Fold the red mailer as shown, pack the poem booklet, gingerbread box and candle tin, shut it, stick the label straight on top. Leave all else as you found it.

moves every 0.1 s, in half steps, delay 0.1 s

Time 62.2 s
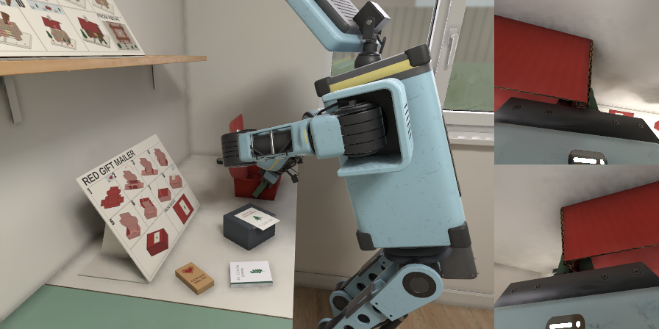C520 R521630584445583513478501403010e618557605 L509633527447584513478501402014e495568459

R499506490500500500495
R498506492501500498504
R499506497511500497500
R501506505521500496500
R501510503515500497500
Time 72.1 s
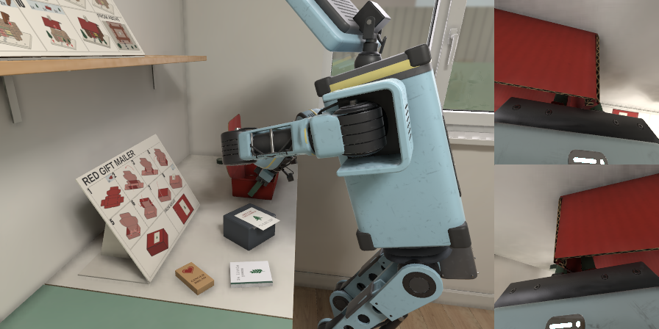C520 R514631586446582520479510403015e610558605 L505632530447584512478501402024e494566460

R502520508 L497510498500500504500
R502522508
R502526508
R502538508
R502548508
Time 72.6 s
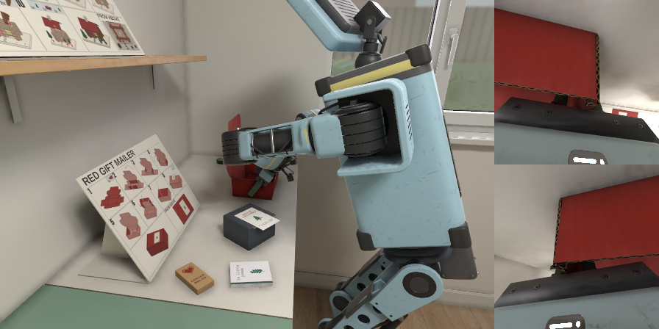C520 R514631586447582520479510403016e610558604 L505632530447584512479500402024e495566460

R502548508503500499505
R502542508502500501500
R500526504493502505500
R498512499484502507500
R498508499486500508508
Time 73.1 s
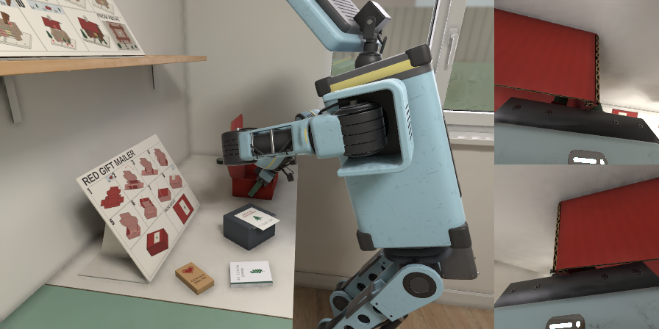C520 R515633586449584517478506403014e609558604 L505633529447584512479500402024e495567460

R497508501
hold
R499512502500498504500
hold
R501512503
